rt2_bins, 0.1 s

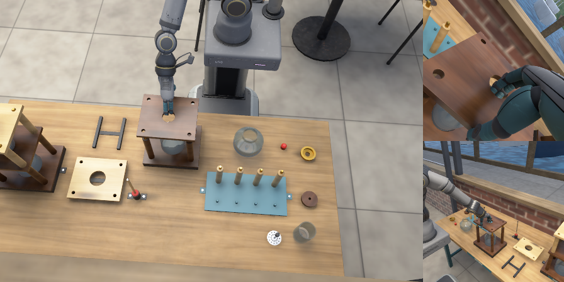R 405 -197 240, -1 0 -100, 100 0 -1, 52, tips 13 2 105, 18 66 105, 4 67 105. Base. Camera 1012 -47 1206, -45 0 -90, -6 100 3

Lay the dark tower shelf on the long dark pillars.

0 128 128 127 128 128 128 137 128 128 128 128 128 128 128 128 128 128 128 128
